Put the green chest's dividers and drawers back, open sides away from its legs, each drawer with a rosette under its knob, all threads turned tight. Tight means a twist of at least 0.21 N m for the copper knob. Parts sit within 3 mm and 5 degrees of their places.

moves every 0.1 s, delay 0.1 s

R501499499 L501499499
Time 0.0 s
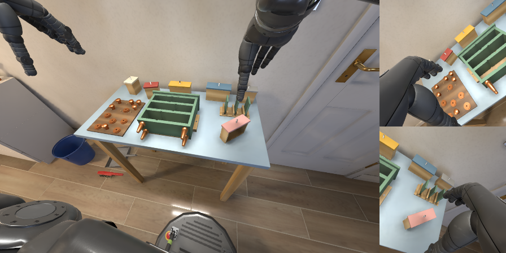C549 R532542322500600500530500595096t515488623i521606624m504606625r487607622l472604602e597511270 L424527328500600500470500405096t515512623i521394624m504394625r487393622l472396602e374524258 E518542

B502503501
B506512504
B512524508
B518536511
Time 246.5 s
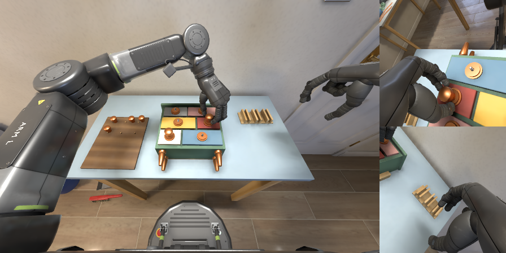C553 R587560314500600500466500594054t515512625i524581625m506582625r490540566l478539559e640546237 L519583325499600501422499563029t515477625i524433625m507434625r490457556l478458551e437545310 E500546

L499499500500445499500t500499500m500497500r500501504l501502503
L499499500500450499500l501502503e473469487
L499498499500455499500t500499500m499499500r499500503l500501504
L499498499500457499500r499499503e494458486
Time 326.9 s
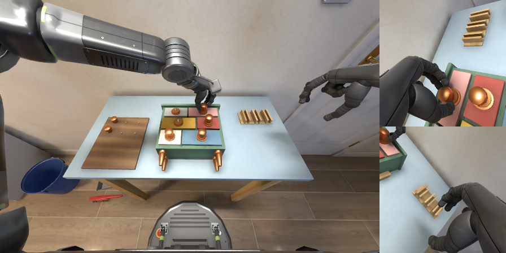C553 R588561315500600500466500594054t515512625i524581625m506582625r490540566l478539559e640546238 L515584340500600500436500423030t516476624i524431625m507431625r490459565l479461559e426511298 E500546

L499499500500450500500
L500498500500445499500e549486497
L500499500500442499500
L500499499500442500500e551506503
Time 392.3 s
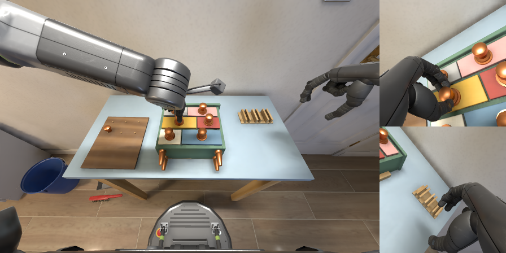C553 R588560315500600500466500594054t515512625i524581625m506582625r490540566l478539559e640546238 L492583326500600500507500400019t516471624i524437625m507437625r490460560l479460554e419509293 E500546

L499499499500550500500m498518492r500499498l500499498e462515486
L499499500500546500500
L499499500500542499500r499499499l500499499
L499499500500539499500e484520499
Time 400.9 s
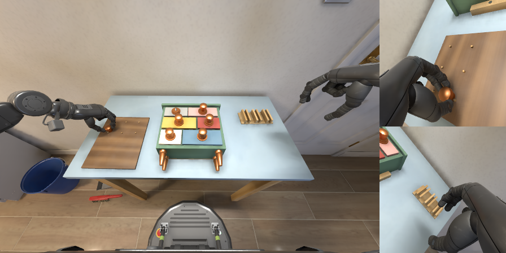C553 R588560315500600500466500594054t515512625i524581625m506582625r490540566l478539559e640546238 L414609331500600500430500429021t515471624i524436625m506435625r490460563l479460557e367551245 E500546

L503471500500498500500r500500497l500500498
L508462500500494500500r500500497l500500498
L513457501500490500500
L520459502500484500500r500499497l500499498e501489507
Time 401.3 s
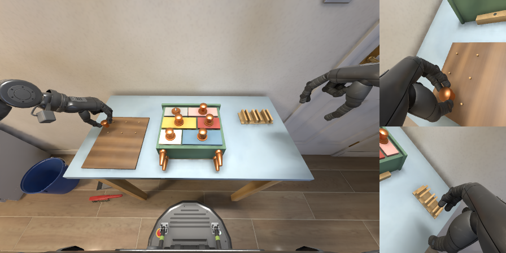C553 R588560315500600500466500594054t515512625i524581625m506582625r490540566l478539559e641546238 L415598331500600500432500426020t515472624i524437625m507436625r490460560l479460554e367550244 E500546

L528462503500479500500e503486514
L535467503500474500500e507484522
L542471504499468500500r500499499l500499498e512480532
L547474505500463500500e519472544
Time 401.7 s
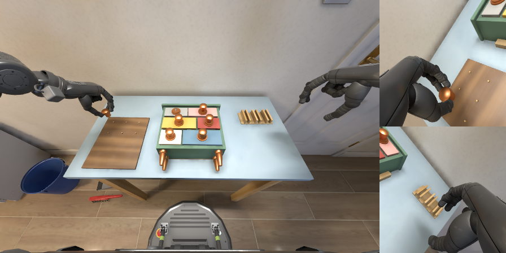C553 R588561315500600500466500594054t515512625i524581625m506582625r490540566l478539559e640546238 L425583333500600500455500411020t515472624i524437625m507436625r490459557l478459552e368545249 E500546

L549478505500460500500
L552482505500459500500m499506498r499499499
L555486506500456499500
L558489506500454499500e572460565
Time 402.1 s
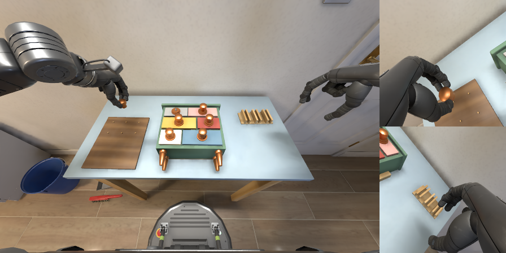C553 R588560315500600500466500594054t515512625i524581625m506582625r490540566l478539559e640546238 L445574335499600500508500400020t515472624i524437625m506436625r490458556l478458551e379532270 E500546

L559491506500454500500e584461557
L560493505500453500500e595457543
L558495505500454500500e598455524
L552497504501458500500e592468514
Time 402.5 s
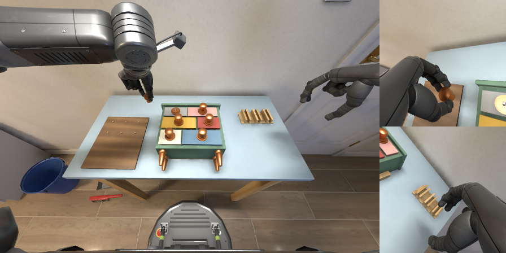C553 R588560315500600500466500594054t515512625i524581625m506582625r490540566l478539559e640546237 L469570338500600499566499425020t515472624i524437625m506436625r490458556l478458551e411516293 E500546

L541499503501467500500e572484507
L527503502500478500500e550494503
L513508501500488500500e526500502
L504511500e511504503
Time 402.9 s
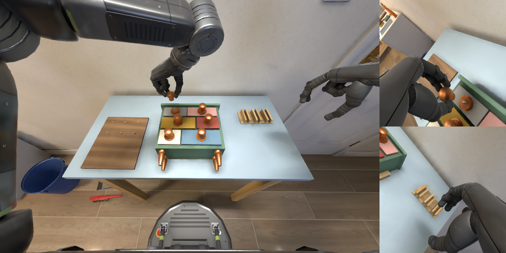C553 R587560315500600500466500594054t515512625i524581625m506582625r490540566l478539559e639546238 L486570340499600500594500465020t515472624i524437625m506436625r490458556l478458551e440506297 E500546

L500507499501499499500
hold
hold
L499499499
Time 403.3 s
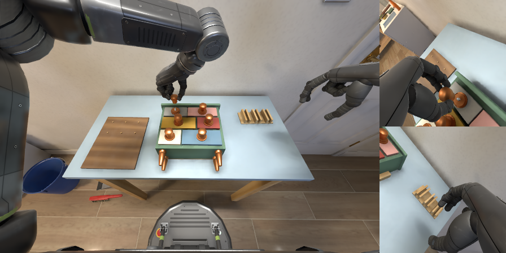C553 R587560315500600500466500594054t515512625i524581625m506582625r490540566l478539559e640546238 L488573340500600500595500469020t515472624i524437625m506436625r490458556l478458551e443507298 E500546

hold
hold
L497499498
hold
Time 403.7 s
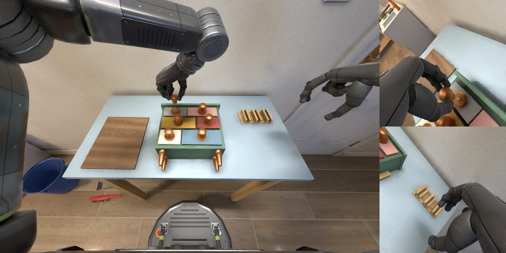C553 R588560315500600500466500594054t515512625i524581625m506582625r490540566l478539559e640546237 L488573340500600500595500469020t515472624i524437625m506436625r490458556l478458551e443507298 E500546

hold
hold
L500509500499500500500
L500517500498500500500
L500518500
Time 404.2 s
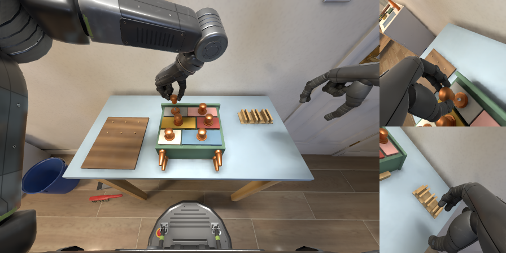C553 R588560315500600500466500594054t515512625i524581625m506582625r490540566l478539559e640546238 L487574340500600500595500469020t515472624i524437625m506436625r490458556l478458551e443508299 E500546

L499511499
L499506499
L499505499
L499506499
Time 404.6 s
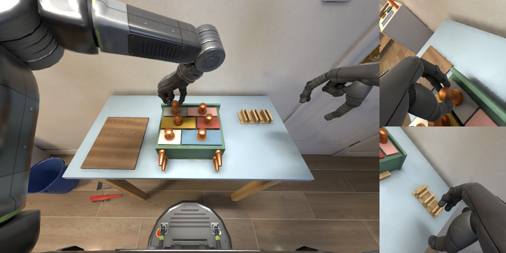C553 R588560315500600500466500594054t515512625i524581625m506582625r490540566l478539559e640546237 L487580340500600499595500469020t515472624i524437625m506436625r490458556l478458551e443511300 E500546

L499507499
L499504499
hold
hold
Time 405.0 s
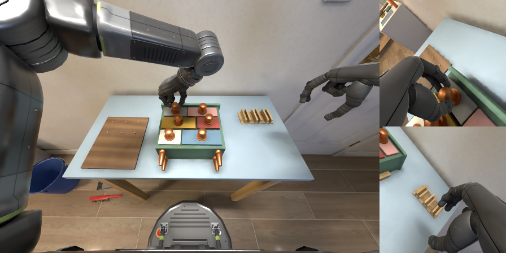C553 R588560315500600500466500594054t515512625i524581625m506582625r490540566l478539559e640546238 L487583340500600499595500469020t515472624i524437625m506436625r490458556l478458551e443512301 E500546

L499500499500512500500t501485496i498509498r500499500
L499500499500525500500t501482495i498510497m500507498
L499500499500542499500t501482494m500507497e473492493
L499500499500555499500
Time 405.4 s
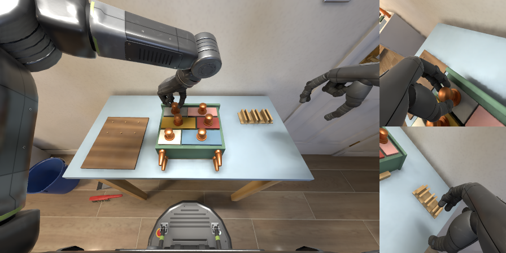C553 R588560315500600500466500594054t515512625i524581625m506582625r490540566l478539559e640546238 L487583340499600499589500455020t515471624i524437625m506436625r490457556l478458551e440511300 E500546

L500500499500562499500e451497488
L500500499500563500500
L500500499500563500500
L500500499500561499500e447521487
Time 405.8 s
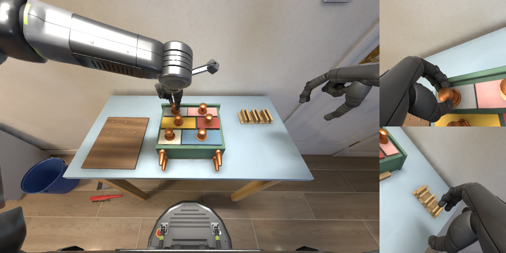C553 R588560315500600500466500594054t515512625i524581625m506582625r490540566l478539559e640546238 L488583340499600499528499404020t515471624i524438625m506436624r490457556l478458551e422511296 E500546

L500500499500555499500e458516486
L500500499500548499500
L500500499500544499500e477518494
L500500499500543499500
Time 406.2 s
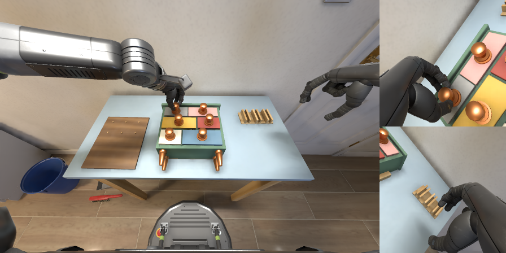C553 R588560315500600500466500594054t515512625i524581625m506582625r490540566l478539559e640546238 L488583340499600500452499412020t514472624i524438625m506436624r490457556l478458551e405517291 E500546

L500500499500541499500e485536505
L499500500500541500500e491547511
L499501500500543500500
L499500499500545500500
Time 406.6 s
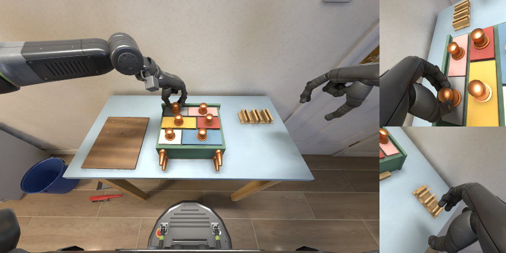C553 R588560315500600500466500594054t515512625i524581625m506582625r490540566l478539559e640546238 L488583340499600500411499454020t514472624i524438625m506437624r490457556l478458551e399531292 E500546

L500500499500548500500
L500501499499556500500
L500500499499561500500e545515526
L500500499499563500500
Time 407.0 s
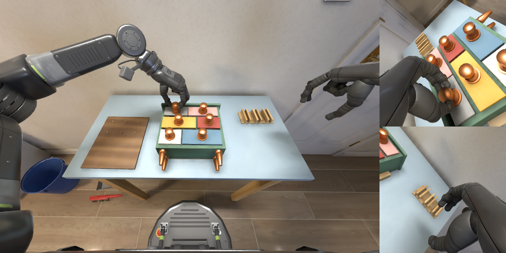C553 R588560314500600500466500594054t515512625i524581625m506582625r490540566l478539559e640546238 L488583340500600501402499519020t515472624i524438625m506437624r490457556l478458551e406542299 E500546

L500500498500564500500e559501522
L500500498500564500500
L500500498500555501500e553488511
L500500498499532501500
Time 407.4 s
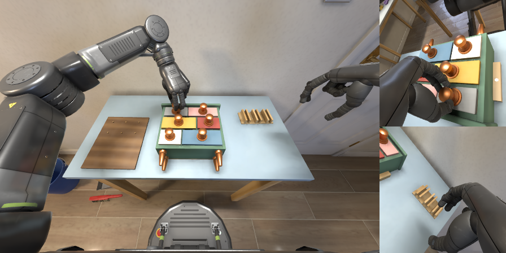C553 R588560315500600500466500594054t515512625i524581625m506582625r490540566l478539559e640546237 L488583340502600501453500588020t516472624i524438625m506437624r490457556l478458551e427544308 E500546

Lt499481495m500505499
hold
hold
Lt499484495i498509497
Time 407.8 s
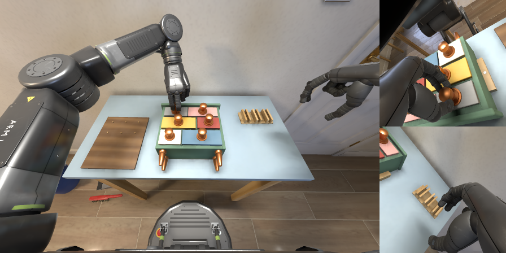C553 R588560314500600500466500594054t515512625i524581625m506582625r490540566l478539559e640546237 L488583339502600500479501598020t515472624i524438625m506437625r490457556l478458551e434542309 E500546

Lt500493498i499504499m500502499
L500500498500496501500t500501500i500499500m500499500
L500500498500489501500t500501500i500499500
L500500499500471501500t500501500i500498500m500498500e475500495
L499500499500454501500t500501500i500498500m500497500
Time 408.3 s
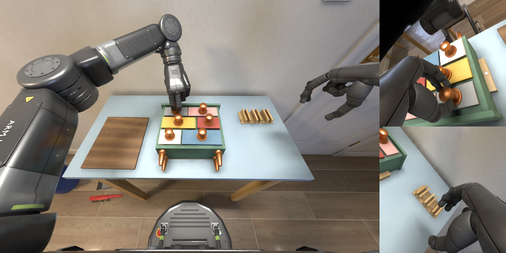C553 R588560314500600500466500594054t515512625i524581625m506582625r490540566l478539559e640546237 L488583339501600500472500596023t515474624i524436625m506436625r490457556l478458551e433542309 E500546

L497499499500444501500t500502500i500497500m500497500e448497485
L497498499500441500500
L498497499500441500500i500498500m500499500r500501501l500500501e451489477
L499498499499441500500i500498500m500499500r500502503l500502504
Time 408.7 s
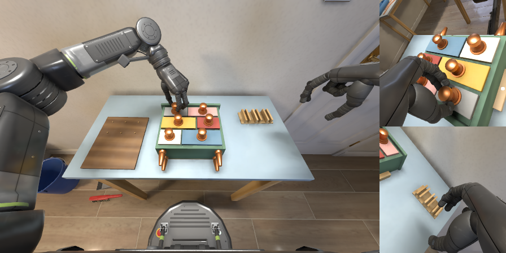C553 R588560314500600500466500594054t515512625i524581625m506582625r490540566l478539559e640546237 L488583340500600501416499555028t515476624i524433625m506433625r490457556l478458551e414541303 E500546

L500498499499445499500m500499500r500503504l501503504e467477476
L500499499500449499500r500501506l500501504e478467478
L499498499501453500500i499500500m500499500r500501504l501500502
L499498499501457500500t500499500l501500502
